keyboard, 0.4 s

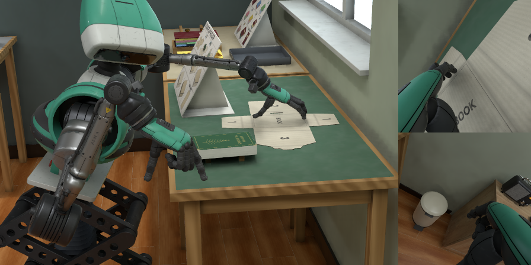R -69 556 1271, 0 100 0, 100 0 -7, 72, tips 15 -12 123, 15 105 124, 6 44 75, -9 40 67, -21 39 59. L 249 748 2162, 2 98 21, -99 0 11, 96, tips 15 36 106, 21 -130 107, 4 -130 108, -13 -131 105, -30 -124 85. Base. Camera 760, -1 34 94, 100 4 0

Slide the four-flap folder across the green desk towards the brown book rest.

L> d1 f5 w5
